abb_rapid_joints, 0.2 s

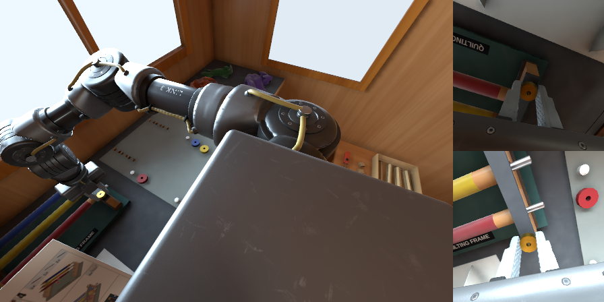R joints 90 7 -111 72 -70 6 -15, 584 -103 130, 0 0 -100, -16 -99 0, 23. L joints 97 20 -126 77 -59 13 -26, 600 236 130, 0 0 -100, -8 100 0, 23. Torso joints 866. Base. Head -64 53. Camera 83 -67 704, 26 -55 -80, -90 -44 0
T_ROB_R: MoveAbsJ [90.0,7.5,-110.8,71.7,-70.3,6.3,-15.5], vmax, fine, tool0;
T_ROB_R: g_MoveTo 23.0;
T_ROB_L: MoveAbsJ [96.7,19.9,-125.9,77.2,-58.6,13.3,-26.4], vmax, fine, tool0;
T_ROB_L: g_MoveTo 23.0;
Set_torso [866.3];
Set_base [0.0,0.0,0.0];
Set_head [-64.2,52.7];

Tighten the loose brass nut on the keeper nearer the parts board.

T_ROB_R: MoveAbsJ [89.5,7.4,-110.0,71.5,-70.9,5.7,13.9], vmax, fine, tool0;
T_ROB_R: g_MoveTo 0.0;
T_ROB_L: MoveAbsJ [97.1,19.4,-127.2,77.2,-57.4,13.8,-54.2], vmax, fine, tool0;
T_ROB_L: g_MoveTo 0.0;
Set_torso [867.1];
